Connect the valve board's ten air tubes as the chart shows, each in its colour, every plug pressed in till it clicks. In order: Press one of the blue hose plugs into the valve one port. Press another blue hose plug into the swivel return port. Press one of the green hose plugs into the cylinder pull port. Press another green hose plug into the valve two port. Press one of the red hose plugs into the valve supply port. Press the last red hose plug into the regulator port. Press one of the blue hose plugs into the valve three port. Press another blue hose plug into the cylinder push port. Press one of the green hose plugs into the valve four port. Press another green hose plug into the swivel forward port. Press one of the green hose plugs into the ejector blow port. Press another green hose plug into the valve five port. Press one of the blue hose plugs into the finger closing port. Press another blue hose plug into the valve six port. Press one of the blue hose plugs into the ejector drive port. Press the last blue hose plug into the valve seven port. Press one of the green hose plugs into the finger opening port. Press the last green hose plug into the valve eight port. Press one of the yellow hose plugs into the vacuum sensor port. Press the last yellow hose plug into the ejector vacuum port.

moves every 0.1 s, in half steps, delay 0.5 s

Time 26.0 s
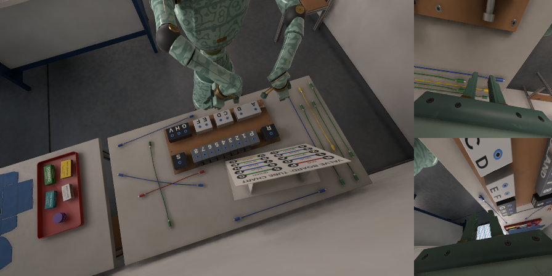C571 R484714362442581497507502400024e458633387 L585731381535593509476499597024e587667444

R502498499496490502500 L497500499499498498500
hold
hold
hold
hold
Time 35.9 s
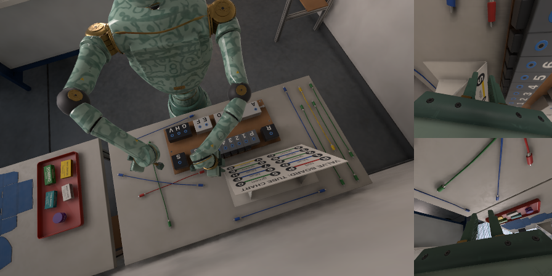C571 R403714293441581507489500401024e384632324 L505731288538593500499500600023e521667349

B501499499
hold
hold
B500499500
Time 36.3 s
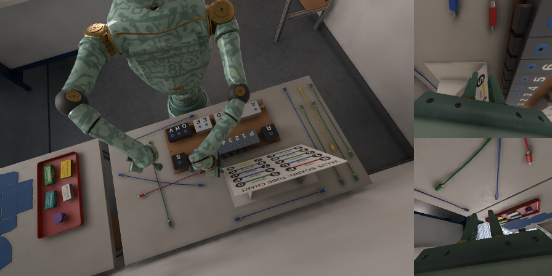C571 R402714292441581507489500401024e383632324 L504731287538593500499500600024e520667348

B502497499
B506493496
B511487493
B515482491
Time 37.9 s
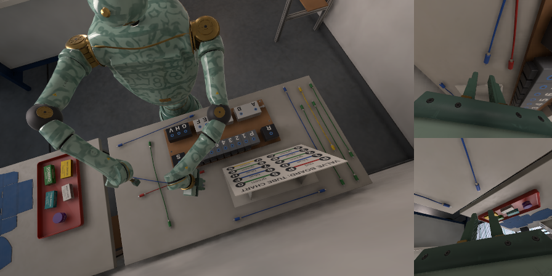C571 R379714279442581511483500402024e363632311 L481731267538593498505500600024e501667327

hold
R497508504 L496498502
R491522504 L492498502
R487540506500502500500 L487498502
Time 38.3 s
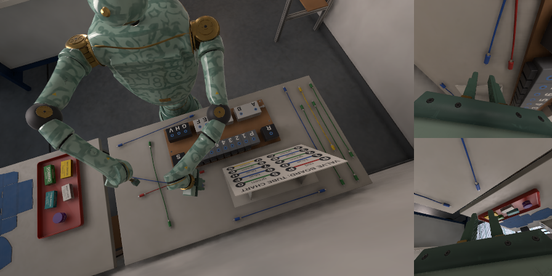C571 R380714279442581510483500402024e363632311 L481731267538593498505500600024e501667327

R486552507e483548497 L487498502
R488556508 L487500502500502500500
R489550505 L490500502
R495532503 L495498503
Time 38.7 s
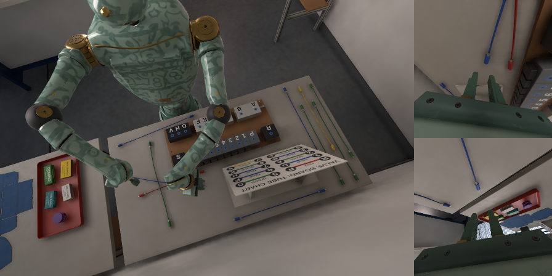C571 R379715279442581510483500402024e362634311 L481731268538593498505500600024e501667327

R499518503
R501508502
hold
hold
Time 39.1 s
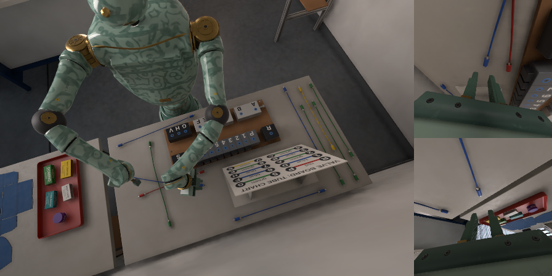C571 R377726280442581511482500402024e360643311 L478731268538593498506500600024e499667327

hold
R499504503 L501504502
R497512504 L499512503500498500500
R495524504 L499524503
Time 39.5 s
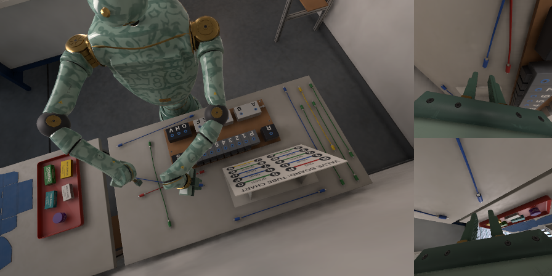C571 R376730281442581511482500402024e361645311 L478731268538593498506500600024e499667327

R495532504 L499532503500498500500
R495534504 L500534504500496500500
R497530504 L500530504
R499522503 L499522503
R501512502 L498512501
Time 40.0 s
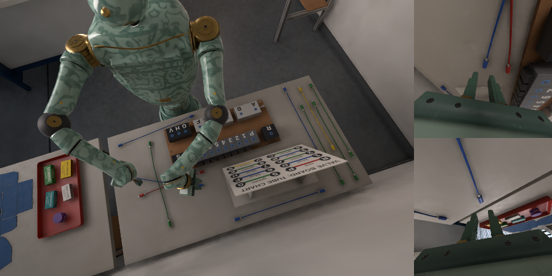C571 R376732281442581511482500402024e361647311 L478732268538593498505500600024e498668327

hold
L501500502
hold
hold
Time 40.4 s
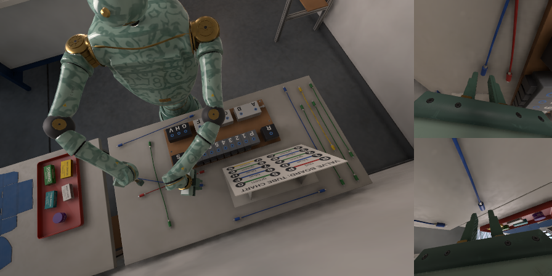C571 R375739282442581511482500402024e361651311 L478740269538593499503500600024e496671328

R498500501
R498504501 L500504500
R498508501 L500508500
R501510502 L499510503
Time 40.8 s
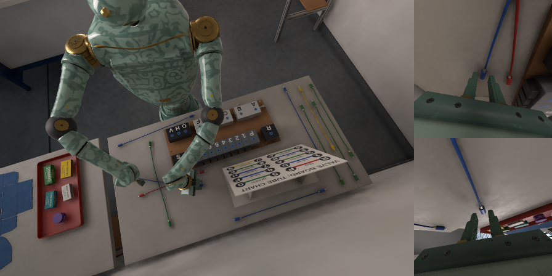C571 R375740282442581511482500402024e362652311 L478741269538593499504500600024e496672328

R501510502 L499510503
R501510502 L501510502
R500512500 L500510500
R500512500 L498510501
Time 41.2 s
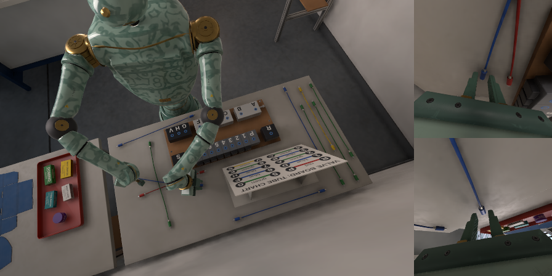C571 R375741282442581511482500402024e362652311 L478742269538593499503500600024e495672328

R500498500 L500500500
hold
hold
hold
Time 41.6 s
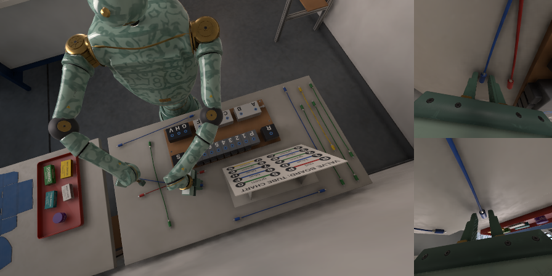C571 R375743282442581511482500402024e362654311 L478743269538593499504500600023e494673329

hold
hold
L498500501
R500502500
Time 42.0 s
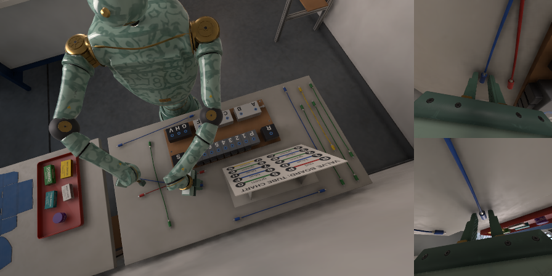C571 R375743282442581511482500402024e362654311 L478743269538593499504500600023e494673329

R500508500
R501512502
R500500500 L500500500
hold
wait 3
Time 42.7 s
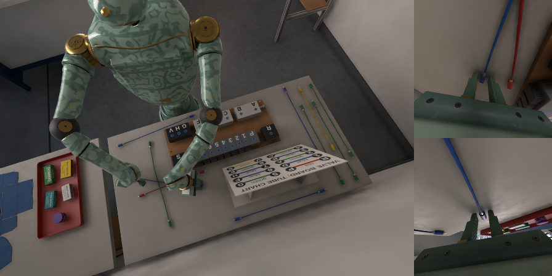C571 R375744282442581511481500402024e363655311 L478743269538593499503500600024e494673329

hold
R501500502 L500498500
R502500504
R504498503499498498500 L497500499
L496500500
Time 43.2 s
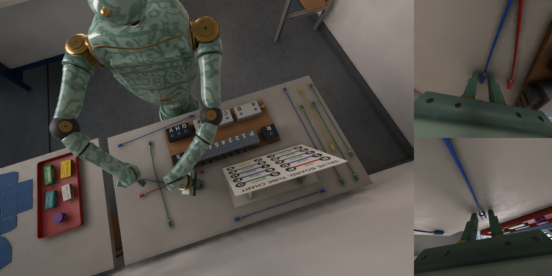C571 R375744282442581511482500402024e363654311 L478743269538593499504500600024e494673329

hold
R501500502
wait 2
R500500500500500500476 L501498502500498500476
hold
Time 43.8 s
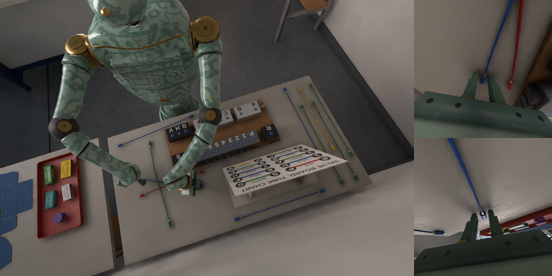C571 R376743282443581510483500402024e362654311 L477743268538593499503500600023e493673329

hold
hold
hold
hold
hold
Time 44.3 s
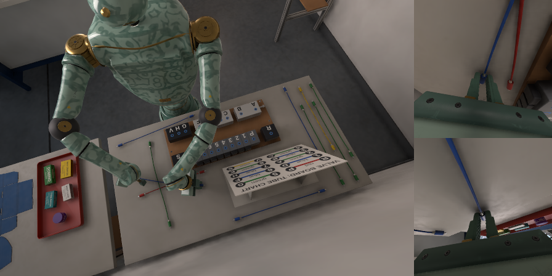C571 R376744282443581510482500402012e362654311 L477743269538593499503500600012e493673329

hold
hold
L499498503
hold
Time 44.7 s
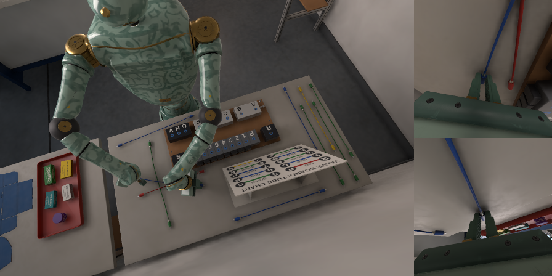C571 R376744282443581510482500402012e362654311 L477743269538593499503500600012e493673329

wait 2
R501494502 L498494501
R503488501 L498488501
R504478500 L496478500
R507470501499500498500 L492470502499500503500
R509458500498500492500 L492458502498500510500
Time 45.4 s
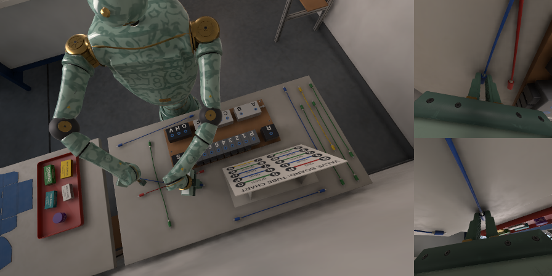C571 R376744282443581510482500402012e362654311 L477743269538593499503500600012e493673329

R511448504498500481500 L496448502498500519500
R515440508496500469500 L503440505499498531500
R519438517496500460500 L507438510498496543500
R532438529495500452500 L512436516497496550500
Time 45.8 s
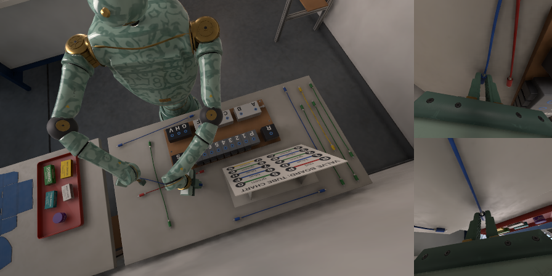C571 R377740282443582510483500402012e362651311 L476739269537593499503500600012e495671328

R542440537495500447500 L517438521496496553500
R552442544494500445500 L518442525497496555500
R561446549493500444500 L517444527498496556500
R569456551492498446500 L516452528501498557500
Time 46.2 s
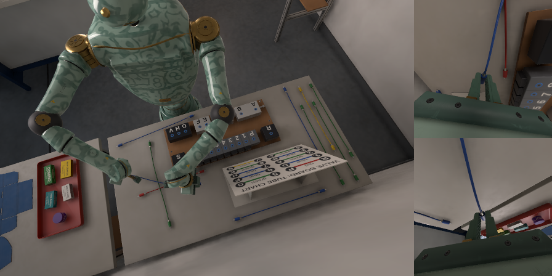C571 R380728283461592507483501401012e348642313 L476727269517599497501503600012e510667329

R573464552492498446500 L512458530500498555500
R580472548493498448500 L503468530499498554500
R585478544494500450500 L493476532500498551500
R596486539495500452500 L483482535501498548500
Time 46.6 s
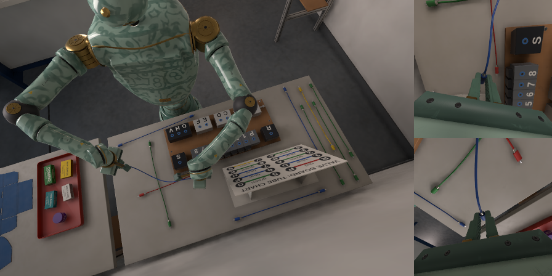C571 R390715292499600502484502401012e329640322 L479715274479597494497506600012e531667338

R600492532494500454500 L476488538501498544500
R601494531492500455500 L475492541501498544500
R601494536491500453500 L480492541500498547500
R591494538492500455500 L491490537500498547500
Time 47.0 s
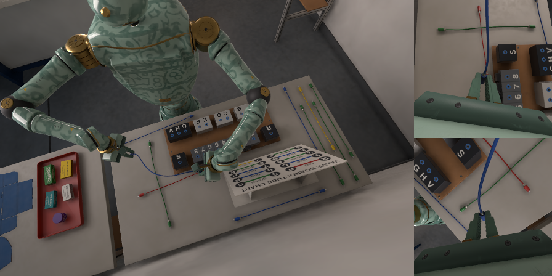C571 R407709303535594497486501401012e320646328 L480708281444582492494505600012e543672350

R573494536492500460500 L499492531502500541500
R550496527494500469500 L501494521500500529500
R532498520497500479500 L500496513500500518500
R516498510 L500498509500500509500
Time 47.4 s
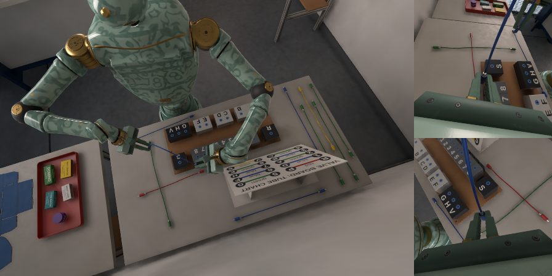C571 R428707310563578493487501401012e323657327 L476705289421560491491503600012e547680360

hold
R501500502 L500498500
hold
R499500503499500498500
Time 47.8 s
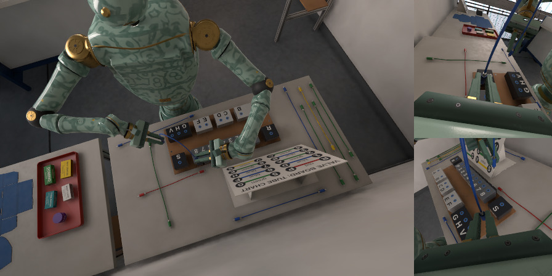C571 R439706316578561490488500401012e324667329 L476704294409541491490501600012e549685368

R501500502
B499501500
B498505498
B496510496
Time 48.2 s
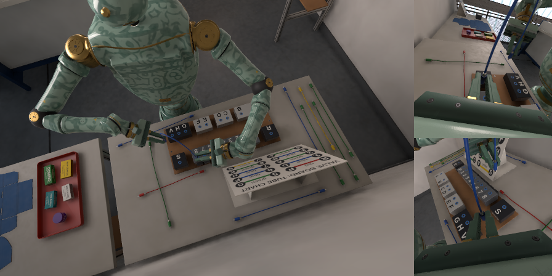C571 R440705316579560490487500401012e325668329 L476704294409540491490500600012e549685368

B493515495
B490520493
B488525491
B486529489
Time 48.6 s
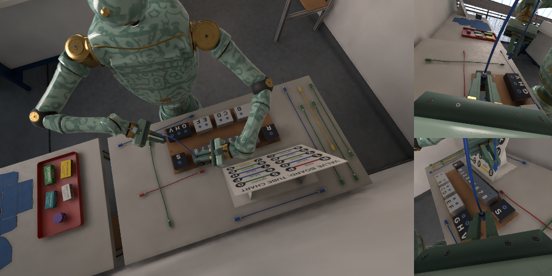C571 R440706316580560490487500401012e325668330 L476704294409540491491500600012e549685368

B485533488
B483538486
B481541485
B480543484
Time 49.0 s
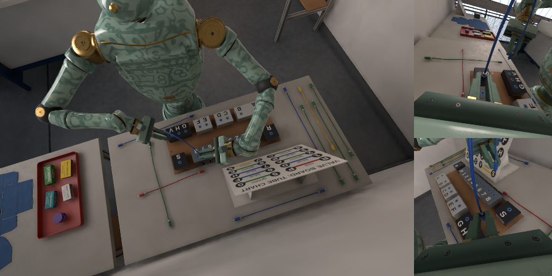C571 R446706321579560488485500401012e331668337 L481704298409540493493500600012e556685370

B479545484
B478547483
B478548483
B478548483
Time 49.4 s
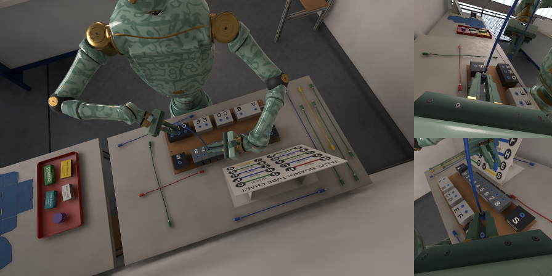C571 R457706329579560485481500402012e343668350 L492704305408540497497500600012e569685374

L500500500 B478548483
B479547483
B479545484
B480542485
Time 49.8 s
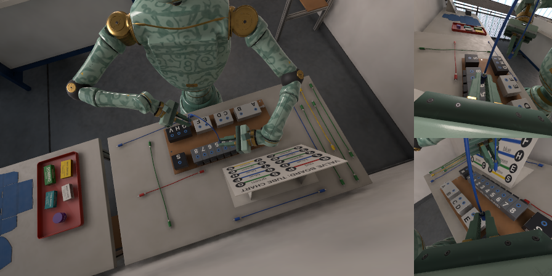C571 R472706339578560481476500403012e359668365 L505704313408540501502500600012e586685378

B482539486
B483537487
B485533488
B487529490
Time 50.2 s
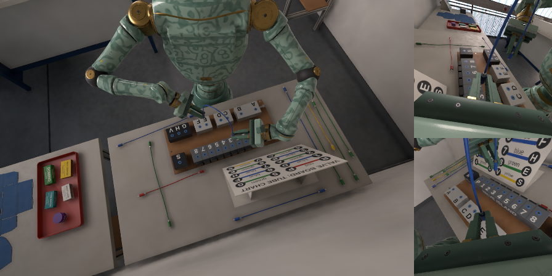C571 R488706348577560477472500404012e376668379 L519704320408540506507500600012e603685382

B488524491
B491519493
B493514495
R497500499 B496509497
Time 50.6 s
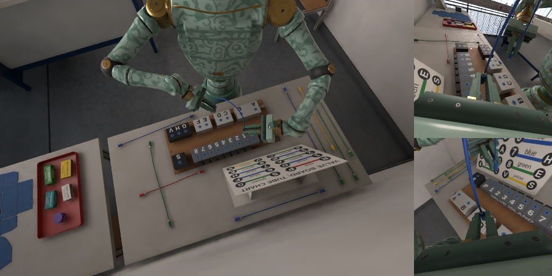C571 R500706354576560474468500405012e389668390 L531704326409540509511500599012e617685384

hold
hold
hold
hold
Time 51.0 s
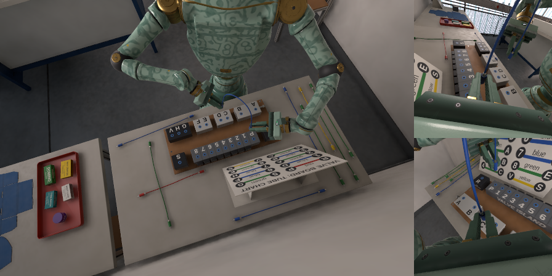C571 R507706358575560472466500406012e397668396 L537704328409540511513501599012e624685384

hold
hold
R500508500 L498510501
R500520500 L498522501
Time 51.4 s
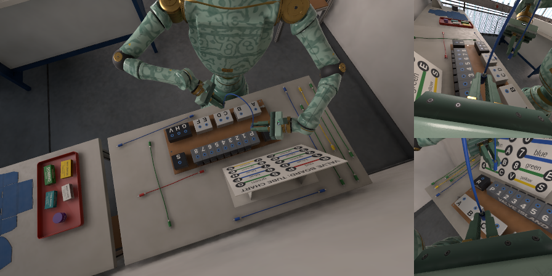C571 R507706358575560472466500406012e398668397 L537704328409540512513500599012e625685384

R500538500 L500542500
R498552501 L500556500
R499554503 L498560501
R499550503 L498554501500500500500
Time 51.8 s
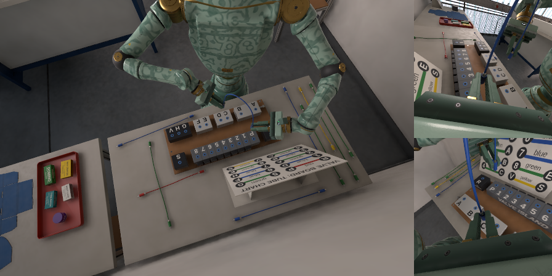C571 R507706358575560472466500406012e398668397 L537705329409540512513500599012e625685385

R499536503 L500538500
R500520500 L500522500
R500508500
L501502502
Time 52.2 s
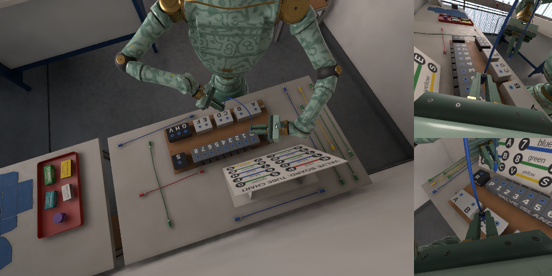C571 R507716358575560472466500406012e399674398 L537715328409539512513500599012e622690386

hold
hold
hold
R497500495498500496500 L497500493
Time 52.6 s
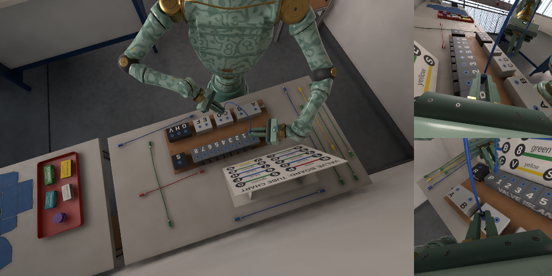C571 R507721358575560472466500406012e400676399 L537721328409539512513500599012e620692386

R494502487498500492500 L490502485
R488504479497500488500 L486504476501502502500
R485504474496500486500e492486502 L484506470
R488508479495500489500e496488497 L486510476
R491512486497500493500 L490514485
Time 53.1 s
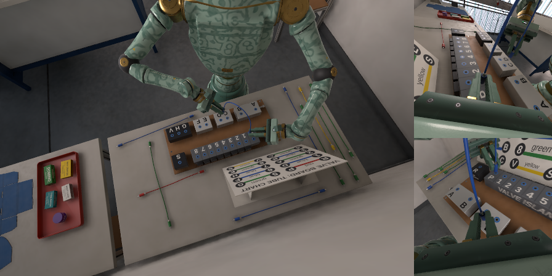C571 R507721358576559472466500406012e399677400 L537721328409539512513500599012e620692386

R497516493 L497518493
R499518498 L499518498
R501518502 L500518500
R499516503 L500516500
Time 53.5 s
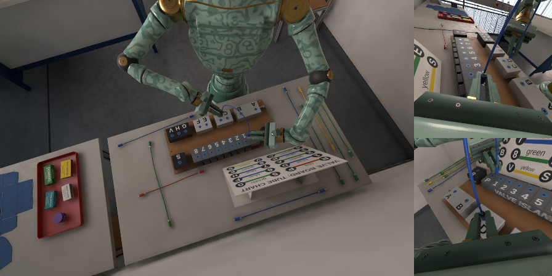C571 R505722353580552471466500406012e398675400 L534723323409538513514500599012e614692381

R499518503 L499516503
R500520504 L499516503
hold
hold
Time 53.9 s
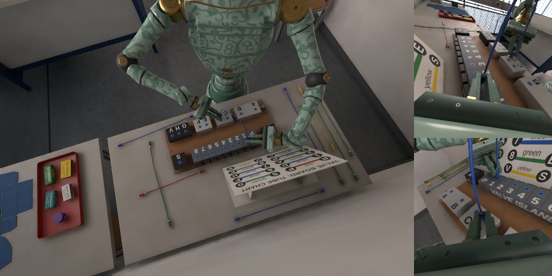C571 R504726352581550470466500406012e399675399 L533726321409538513514500599012e611694380

R500520504 L499518503
R500524504 L499524503
R500526504 L499526503
R500528504 L497526504
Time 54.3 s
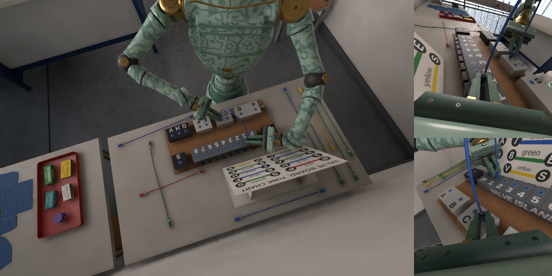C571 R504727351582548469465499406012e399676400 L534727321408537512514500599012e611694380

L497520504
hold
R500514504 L497514504
R500508504 L497508504
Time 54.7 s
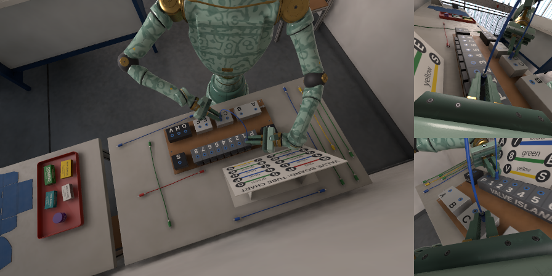C571 R504727351582548469465498406012e399676400 L534728321408537512513501599012e610695380

L497506504
hold
hold
R500500500500500500500 L500500500500500500500
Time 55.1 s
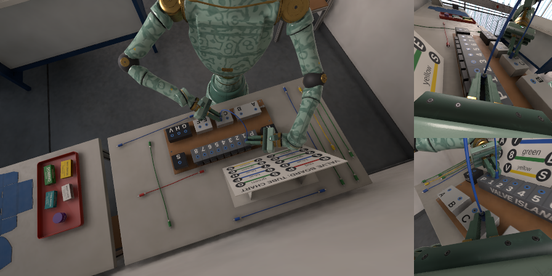C571 R504728351582548469465499406012e399676400 L534728321408536512513501599012e610695380

hold
hold
hold
R498500501500500500512 L498500501500500500512
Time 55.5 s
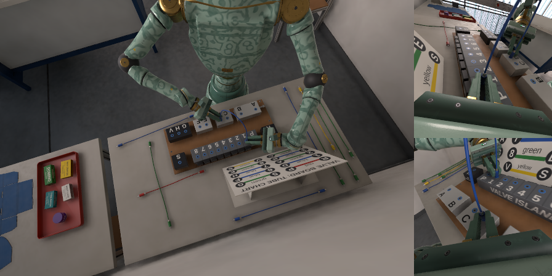C571 R504728351582549470465499406012e399676400 L534728321408538512514500599012e610695381

hold
hold
hold
R501500502
R500502504501500502500 L501502502499500498500
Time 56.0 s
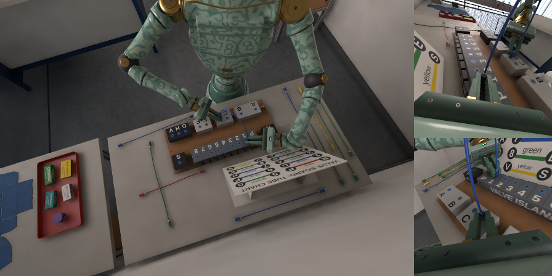C571 R504728351582549470465499406013e399676400 L534728321408537512514500599012e610695381

R495502509504500503500 L505502502501500497500
R488494508 L513496500
R482484509 L521486499
R477476511 L530478497
R472474511 L531468496496502500500
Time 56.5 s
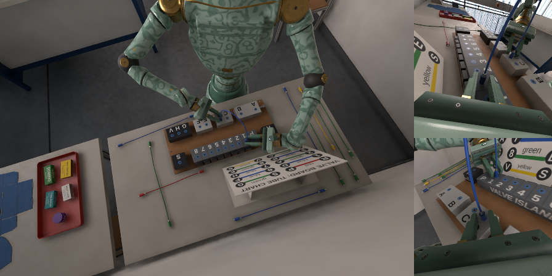C571 R504728351582549470465499406024e399676400 L533729321408538512514500599024e610695381

R474472510 L527454496491504500500
R481474511504500500500 L517438494485508501500
R490478511511500504500 L505422491475512499500
R493480512520500508500 L490412489468516493500
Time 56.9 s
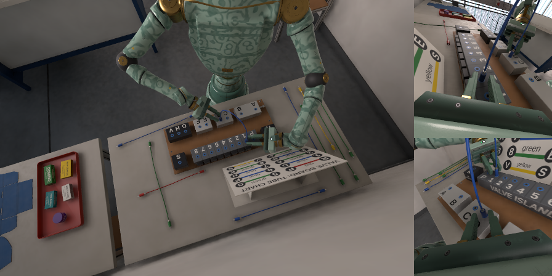C571 R501726353581551470465500406024e396673402 L537727321409539513513500599024e613693381

R493482517530502512500 L482406484463520487500
R491484522536504516500e503462479 L473410480458520482500
R488486526543506521500 L467418473456520477500
R487488528548508526500 L466424470456520472500
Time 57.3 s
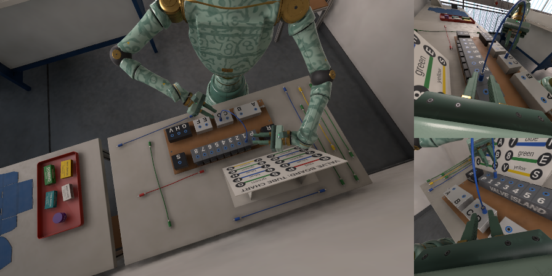C571 R496721355581552471465502406024e392667404 L542716319409540513517508598024e618688380

R486488531549510528500 L467432467459520469500
R484490532550510530500 L464440466459518464500
R484492532549512534500 L464450466460514462500
R484492532548514537500 L466460465461514459500
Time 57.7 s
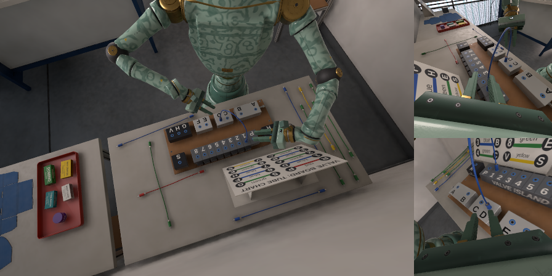C571 R494717359574565483462519410024e392660400 L537697316416553511533533589024e616678372

R482494533546516540500 L468470464462514458500
R482496531542516542500 L469480464465510455500
R482498531539516544500 L470490465466508452500
R483498530535516545500 L469496464468508451500
